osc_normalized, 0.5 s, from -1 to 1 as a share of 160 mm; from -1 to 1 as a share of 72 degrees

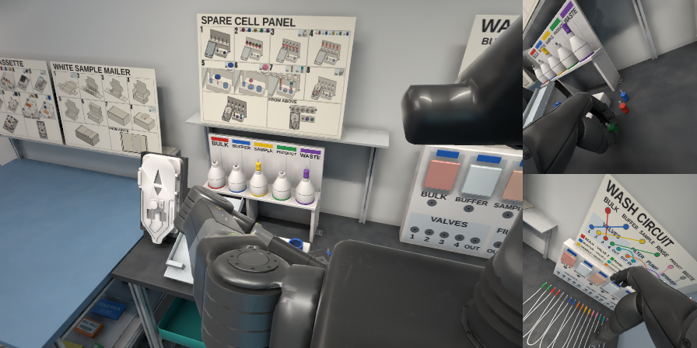R 450 -229 1344, -1 0 -100, 100 0 -1, 96, tips 15 -12 123, 21 106 124, 4 106 125, -13 107 122, -28 104 102. L 424 188 847, 30 2 -95, -82 -50 -27, 8, tips 15 -32 124, 24 -56 125, 6 -56 125, -10 -41 57, -22 -41 52. Base. Camera -209 125 1567, 80 28 -53, 32 -95 -2

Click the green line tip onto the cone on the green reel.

[0.000, 0.000, 0.000, 0.000, 0.000, 0.000, -1.00, 0.000, 0.000, 0.000, 0.000, 0.000, 0.000, 0.000, 0.000, 0.000, 0.000, 0.000, 0.000, 0.000, 0.000, 0.000, 0.232, 0.236, 0.518, -0.003, 0.022, 0.091, 1.00, -0.005, -0.008, -0.001, 0.000, 0.007, -0.006, 0.000, 0.000, 0.000, 0.000, -0.004, -0.007, -0.002, -0.007, -0.007, 0.000, 0.000, 0.000]
